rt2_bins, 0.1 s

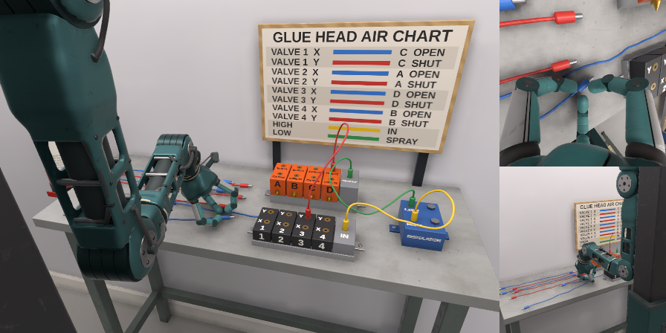R 421 16 12, 18 -44 -88, -64 -73 23, 20, tips 0 -18 136, 16 9 136, -15 9 136. Base. Camera -189 -326 534, 80 35 -48, 37 -93 -5

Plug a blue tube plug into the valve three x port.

0 128 127 125 128 128 128 220 128 129 128 128 128 129 128 128 129 128 128 128
